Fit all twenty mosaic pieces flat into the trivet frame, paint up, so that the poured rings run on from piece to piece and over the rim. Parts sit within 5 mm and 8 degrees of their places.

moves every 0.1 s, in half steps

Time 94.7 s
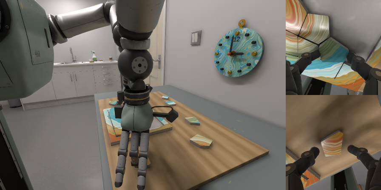C518 R494565321501600499484499401054t500463645i523601631m500535646r477601631e505457258 L486564367493599513551514415049t500535645i523408638m500468647r477409638e469455417

hold
hold
R497512503500498500500t500502500i500502498m500499500r500502498e506518507 L497500501t500497500i500499499m500504499
R496524505t500505500m500495500e510536506 Lt500499500i500499500m500501500
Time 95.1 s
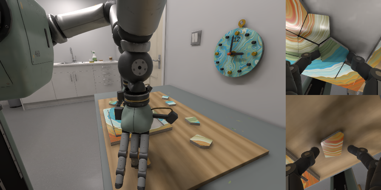C518 R494567321500600499485499401053t500464645i523600631m500535646r477600631e505459258 L486564367493599513552514416049t500535645i523408638m500468647r477409638e469455417

R499520504e507530503 Lt500501500m500499500
R499508502t500505500m500495500e503514503
Rt500505500m500495500 L496496500t500501500i500501501m500499500
Rt500505500m500495500 L495494502t500503500i500497498m500496500r500496497
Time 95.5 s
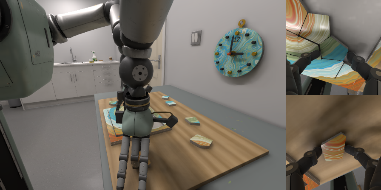C518 R494569322500600499485499401042t500469645i523600632m500529646r477600632e506462259 L486564367493599513552514416051t500536645i523407637m500467647r477409637e469455417

Rt500505500m500495500 L495490509500496500500t500504500i500494495m500495500r500493495
R497496501t500501500m500499500 L488482519501492498500i500495496r500491494
R497488501t500503499i500502498m500495499r500502498 L474474546499480497500i500496497r500493495
R497478503i500499500r500499500 L459468572498468495500i500496497r500496497
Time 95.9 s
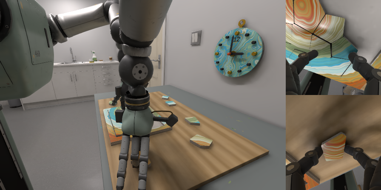C518 R494567322500600499485499401039t500471645i523599632m500527647r477599632e506462258 L483560374493599512561513422059t500539645i523403634m500463647r477400631e467453423

R495466507500504500500t500504499i500498501m500494499r500498501 L449472594498458495500i500496497r500498498
R497456514500514500500i500499501r500499501 L442482606498450495500i500496496
R500456534502534501500i500501499r500501499 L441490610498448495500r500499499e432498622
R502464556502556501500i500502499r500502499 L441496610496450494500i500497497e417498616
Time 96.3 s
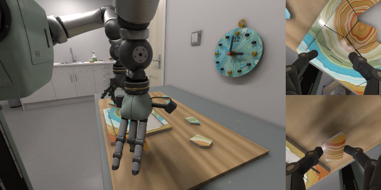C518 R494559327500600500467500406038t500471645i523596635m500527647r477596635e505457259 L471557397495600507586508449059t500539645i523399630m500462647r477398630e454451449

R502478578503578503500 L441498610496448494500
R503490593505594504500e522486581 L441500610496450494500
R504496600505604504500e521488585 L441508608496450494500
R504498602504604506500e519504584 L446516597493454495500
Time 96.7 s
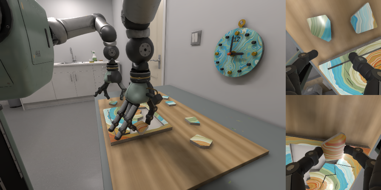C518 R495557347498600504413500450038t500471645i523595636m500527647r477595636e510454276 L458558420498600501599502484059t500539645i523398629m500462647r477398629e431454474

R502500601505604508500e517518577 L457524573495464496500
R503498598505604508500e513520571 L473526548499478497500
R506500596505606510500e511526573 L487524523500488500500
R507500595505604510500e507528571 L496518505
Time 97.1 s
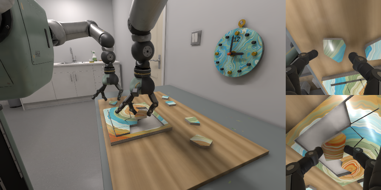C518 R496557369496600509403494525038t500471645i523595636m500527647r477595636e513458293 L453564429499600499600501499059t500539645i523398629m500462647r477398629e415461483

R505500594505602510500e504528568
R503500598506604513500e500528568
R503500593505600515500 L498498499
R504504585503592514500
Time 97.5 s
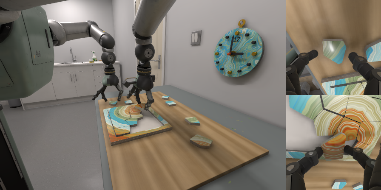C518 R497558391495599515448485584038t500471645i523595636m500527647r477595636e513464308 L453565430499600499600501499059t500539645i523398629m500462647r477398629e415461483

R504512563503570510500
R501516541502544507500
R499514519503522503500
R499510504502508501500
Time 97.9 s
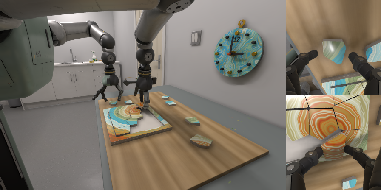C518 R497561399495598517475482595038t500471645i523595636m500527647r477595636e512470316 L453565430499600499600501499059t500539645i523398629m500462647r477398629e415461483

hold
hold
R499498497
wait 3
L500498496
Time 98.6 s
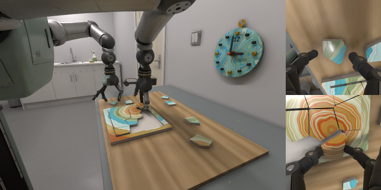C518 R497562399495598517475482595038t500471645i523595636m500527647r477595636e512471316 L453565430499600499600501499059t500539645i523398629m500462647r477398629e415461483

L500498494
hold
hold
hold
R498504499486500497500
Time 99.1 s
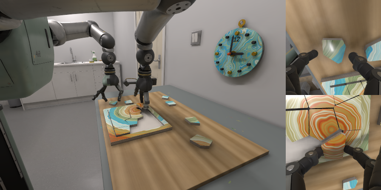C518 R497562399495598517475482595038t500471645i523595636m500527647r477595636e512471316 L453565429499600499600501499059t500539645i523398629m500462647r477398629e416461483

R499510502476500495500e471472575
R499510504481500495500e475472559
R500506500e489486524
hold
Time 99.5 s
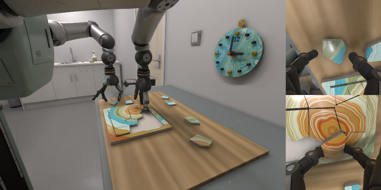C518 R497564399498600504474495597038t500471645i523595636m500527647r477595636e508466326 L453565430499600499600501499059t500539645i523398629m500462647r477398629e416461483

R500500496
R496500499
R492500499
R492498499
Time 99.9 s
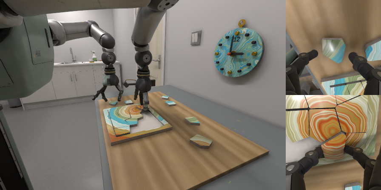C518 R497564399498600505474495597038t500471645i523595636m500527647r477595636e508466326 L453565429499600499600501499059t500539645i523398629m500462647r477398629e416461483

hold
R500500496506500502500
R500502494512500502500
R500500494514500503500
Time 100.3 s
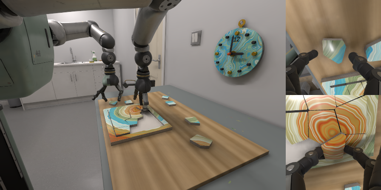C518 R496565399497600509474491596038t500471645i523595636m500527647r477595636e509467323 L453565429499600499600501499059t500539645i523398629m500462647r477398629e416461483

R500500494514500503500
hold
hold
hold
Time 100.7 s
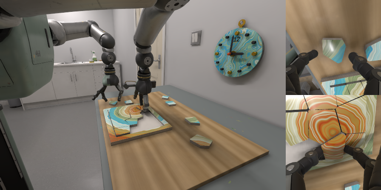C518 R496565399495599515475485596038t500471645i523595636m500527647r477595636e511469318 L453565429499600499600501499059t500539645i523398629m500462647r477398629e416461483

hold
Rt500502500i500501499m500496499r500501499 L499512497t500498500m500502500
R499498497501500503500t500501500m500499500 L501524498t500495500m500505500
Rt500499500i500501500m500501500r500501500 L501518498503500499500
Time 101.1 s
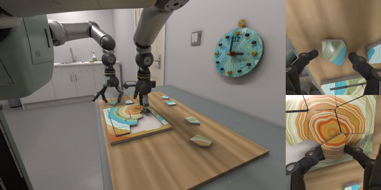C518 R496565399495599515475484595039t500471645i523593637m500527647r477593637e511469318 L453567429499600499600501499056t500538645i523398629m500464647r477398629e417463483

L499506497t500495500m500505500
Rt500499500m500501500 L497500497t500495500m500505500
R498494495t500498500i500503498m500502500r500503498 Lt500495500m500505500
R502490490501494498500t500494500i500505496m500506500r500505496 Lt500495500m500506500
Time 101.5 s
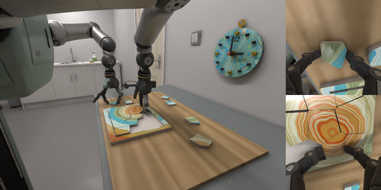C518 R496565399494599515475484595041t500470645i523595635m500529647r477595635e511469318 L453568429500600500600500499045t500532645i523398629m500470647r477398629e418463483

R511484483501486498500t500491500i500506495m500509500r500506495 L499496497t500499500m500501500
R527476463503466499500t500491500i500504496m500509500r500504496 L499488497t500497499i500502502m500506498r500502502
R543470444503446497500 L501476498i500505504r500505504
R556470425502430494500t500496500e504460439 L504464491500502500500t500496499i500506505m500507498r500506505
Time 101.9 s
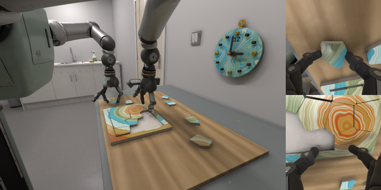C518 R502560392492599515452483586059t500461645i523597634m500538647r477597634e512465310 L453566429500600500600500499043t500532645i523400631m500471646r477400631e417462483

R566476412502416494500e499452435 L511454483502508501500i500506505m500505499r500506505
R570486407502410494500 L528456459503518503500i500505504r500506504
R573494406501410492500 L547466434505530504500i500505504r500505504
R573498406500408489500i500504497r500504497 L563480413504540506500e616468420
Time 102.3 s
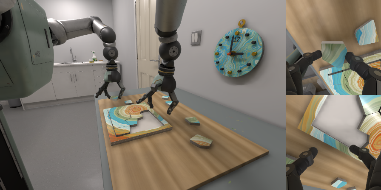C518 R517557372489599510409486540062t500460645i523597634m500539647r477597634e512456296 L460558421498600502599502486043t500532645i523406636m500471646r477407637e427455476

R571500405500408489500 L572492401506546507500e624476400
R570500407498408489500e494484466 L577498395506548507500e620488388
R567500410497412486500i500504496r500504496e499504463 L575498394504548506500e602496385
R563508415497416486500e502518460 L576498396503548508500r500499499e588494377
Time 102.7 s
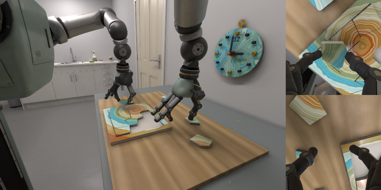C518 R533557352493600503404494473062t500460645i523600632m500539647r477600632e511452287 L477557399494600508587509452043t500532645i523408638m500471646r477408638e452452452

R555518423496424488500i500504497r500504497e505526464 L575500398503546508500e572496373
R542526441497442490500i500502498r500502498e505530470 L575498398503548508500
R527526463498464493500i500503497r500503497e506530485 L569500404503544508500r500501501
R511522483497482497500e505522498 L557506423502536507500
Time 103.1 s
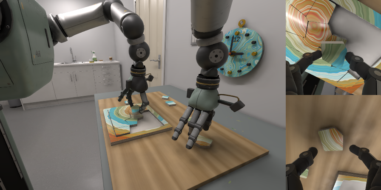C518 R544563339499600500424499435062t500460645i523601630m500539647r477601630e511458280 L493557377490599513565516426043t500532645i523408638m500471646r477407637e466451424

R501514496e504512506 L542512446500528504500
R496506505499498497500e503508508 L522520472499516502500r500499499
R496500505 L505526491
R497498503500500500500 L500524500
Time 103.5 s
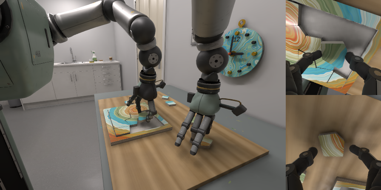C518 R544565339501600499426500432062t500460645i523602629m500539647r477602629e512460280 L499561369489598515554518418043t500532645i523408638m500471646r477408637e469455411

L497516501r500501500
L497508501
hold
hold
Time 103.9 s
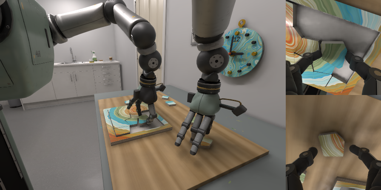C518 R544565339500600499426499433062t500460645i523603629m500539647r477603629e512460280 L499564369490598515554518418043t500532645i523408638m500471646r477409638e470456411

hold
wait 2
R497496503 L497498503
L496498505
hold
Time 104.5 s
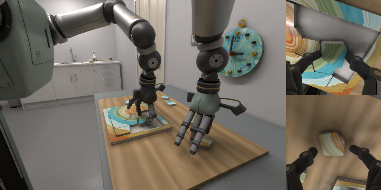C518 R544565339500600499426499433062t500460645i523603629m500539647r477603629e512459280 L499564370490598515554518418043t500532645i523408638m500471646r477409638e469456412

hold
hold
R497512501t500503500m500497500 L493500502t500498500m500503500
R497524501t500505500m500495500 L490502503498500499500t500499500m500501500
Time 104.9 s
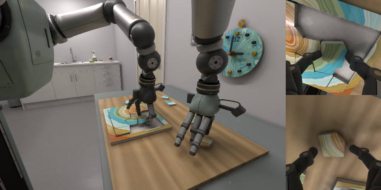C518 R544567339500600499426499433060t500461645i523603629m500538647r477603629e512460280 L499564370490598515554518418044t500532645i523408638m500471647r477409638e469456412

R497520501m500495500 L490502503t500501500m500499500
R497508501t500505500m500495500
Rt500505500m500495500 L495498502t500501500m500499500
Rt500505500m500495500 L497494503t500503500i500498498m500497500r500497498
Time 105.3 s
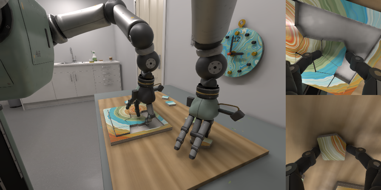C518 R544569339500600499426499433048t500466645i523603629m500532647r477603629e513462281 L498564370490599514554517418045t500533645i523408638m500470647r477409638e469456414

Rt500505500m500495500 L495490507500496500500t500506500i500494495m500494500r500493495
Rt500501500m500499500 L491484518500488500500t500505500i500492494r500492494
R497488501t500503499i500498502m500494499r500498502 L484476543501472498500i500492494m500496500r500493495
R497478503500502500500i500495505r500495505 L476472568502456494500i500495496r500495496
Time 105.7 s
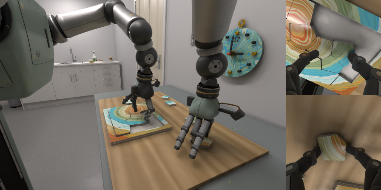C518 R544568339500600499426499433046t500467645i523602630m500531647r477602630e512461281 L496560376489599513566517427055t500537645i523399631m500464647r477400631e468455419

R493466506500506500500t500504499i500494505m500493498r500494505 L468474590501440492500e466476594
R487458512500512500500i500494504r500494504 L459478606501430492500i500499499r500498498e453472606
R471456530502530501500i500496503m500494499r500496503 L457486612499426491500e442486617
R455464549504552501500i500495503r500495503 L458496610499426491500i500498498e436506617
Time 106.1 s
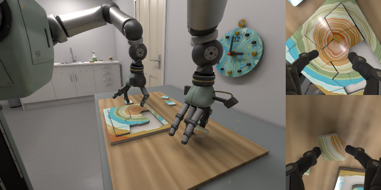C518 R540559344500600500415500447045t500467645i523595635m500530647r477595635e512458280 L488557399490599507595511470056t500538645i523399631m500464647r477398629e458450442

R439478571503574503500 L457500612497422490500e423514618
R427490584504588506500 L460502609498426489500
R420496591503596508500 L462508603498430489500
R417498593505600510500e509526555 L464516593495436490500i500497497
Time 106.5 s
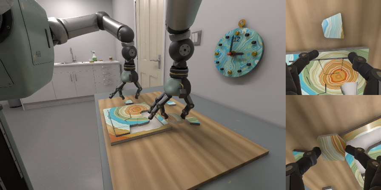C518 R524558362497600504401496510045t500467645i523591637m500530647r477591637e513462287 L479559422496600501597503524056t500538645i523399631m500464647r477397629e439454467

R418500591505598510500e506524556 L472522568497452492500
R419500589503598510500e504524562 L481524544498470495500e457534539
R425502583502594511500e499508564 L490522520499486497500
R432504577504586512500e496512561 L498516506
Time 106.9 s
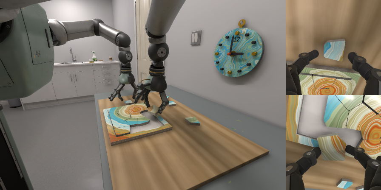C518 R507558381494599510431489572045t500467645i523591637m500530647r477591637e514465301 L476564431500600498590501543056t500538645i523399631m500464647r477397629e428460477

R449508555503564510500e497522546 L501508498502500501500
R465514536502544507500 L500500496502500501500
R483512517500522504500
R492510503501508503500
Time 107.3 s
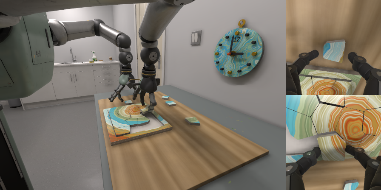C518 R500561389493599512455486588045t500467645i523591637m500530647r477591637e513469309 L476564431500600499590501543056t500538645i523399631m500464647r477397629e429461477

hold
hold
hold
hold
R499500497
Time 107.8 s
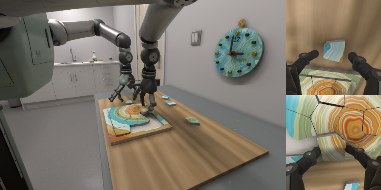C518 R500561389493599513455485588045t500467645i523591637m500530647r477591637e513470308 L476564431500600499590501543056t500538645i523399631m500464647r477397629e429461477

R500500496 L500498496
hold
R500498496
hold
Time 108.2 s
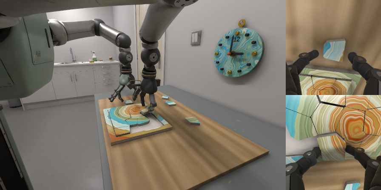C518 R501561388493599513455485588045t500467645i523591637m500530647r477591637e514470308 L476564430500600499590501543056t500538645i523399631m500464647r477397629e429461476

hold
R498504499499498502500
R500508500499498504500
R500510500
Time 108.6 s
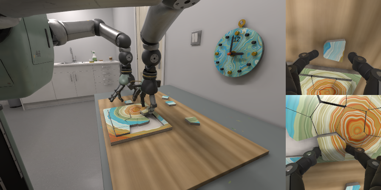C518 R501563388491599512455485588045t500467645i523591637m500530647r477591637e514471309 L476564430500600499590501543056t500538645i523399631m500464647r477397629e429461476

R499510497
R497508497 L499498497
R499506497
hold
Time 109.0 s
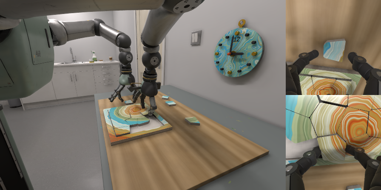C518 R501565388491599512455485588045t500467645i523591637m500530647r477591637e514472309 L476564430500600499590501543056t500538645i523399631m500464647r477397629e429461476

hold
hold
R499498497t500502500m500497500 L501512498t500497500i500498498m500504500
R497498497499500502500t500500501m500499500 L501524498t500495500m500505500
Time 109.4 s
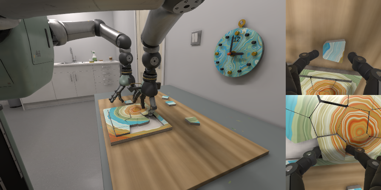C518 R501565388491599512455485588046t500467645i523591637m500531647r477591637e514472309 L477566430500600499590501543054t500537645i523400631m500465647r477397629e429461476

Rt500499500m500501500 L498520499m500505500
L498508499t500495500m500505500
Rt500499500m500501500 Lt500495500m500505500
R499494497t500497500i500504497m500504500r500504497 L499498497t500495500m500505500
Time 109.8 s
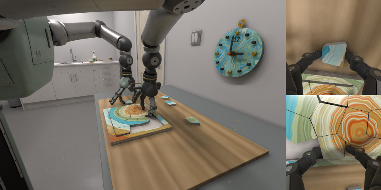C518 R500565388490599511455485588048t500466645i523591637m500531647r477591637e514472309 L477568430500600499590501543043t500532645i523400632m500471647r477397629e430463476

R504490495500502500500t500493500i500507495m500507500r500507495 Lt500495500m500505500
R514484491500504500500i500509494r500509494 Lt500498499m500503499
R536478484498512499500i500507495r500507495 L499490497t500497499i500500499m500506498r500503503
R559474475496520499500i500504497r500504497e499476487 L499478497i500502501r500505504
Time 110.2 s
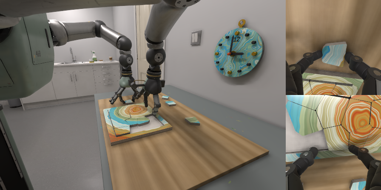C518 R506561386491599511460486591060t500460645i523601631m500538647r477601631e514471307 L477567430500600499590501543041t500531645i523402633m500472646r477399630e430463476

R581476467493526497500r500501499e496458488 L500466494500502500500t500496499i500502501m500506499r500506505
R598478463493530497500i500502498r500502498e496466494 L501458487500508500500r500506505
R603486460493532497500e498486499 L505458464502522501500i500498499r500505504
R604496457491532496500e498494506 L511462438502538501500r500505504
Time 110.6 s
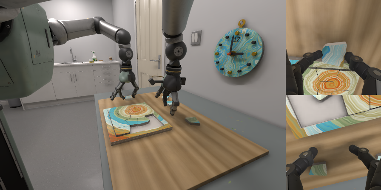C518 R528558378495600506482493598061t500460645i523601631m500538647r477601631e513464304 L478559425499600500595501532040t500530645i523405636m500472647r477405636e431458475

R604500457491532495500i500502498r500503497e495486519 L517476412504556501500
R601500460491532495500e494492526 L520486392503568503500
R584500466494526493500i500503497e497504525 L520496386501572503500i500501500
R566504472496520494500e499512525 L522498382501576503500
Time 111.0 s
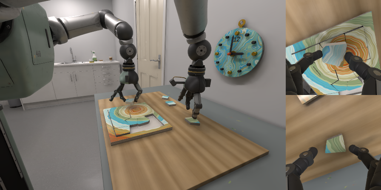C518 R549559371499600501503499600061t500460645i523601631m500538647r477601631e512463308 L482557402498600502598502482040t500530645i523405635m500472647r477408638e447453460

R541504482497514497500 L522498382501576503500i500502502
R519502490 L522498382501574503500i500504503
R503500497499502497500 L521498384501574503500e554490386
L521498384500574504500i500501501e546490380
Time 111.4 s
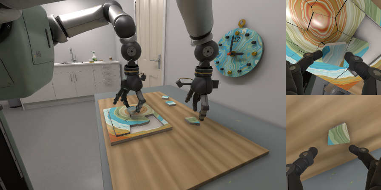C518 R553559369500600500508500600061t500460645i523601631m500538647r477601631e512464310 L488557377497600505573506432040t500530645i523409638m500472647r477408638e462451435

L519502394500568504500i500501500e534496389
L518508402499564504500i500500499
L513514428499548502500
R497498501 L507516453500530500500i500500501
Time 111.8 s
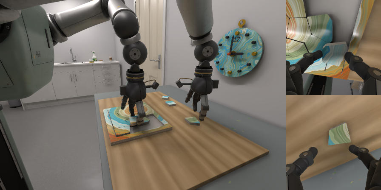C518 R553559369500600500508500600061t500460645i523601631m500538647r477601631e512464310 L492559358497600507538508408040t500530645i523409637m500472647r477408638e467451413

L502514477500516500500
L500510496
Li500497497
hold
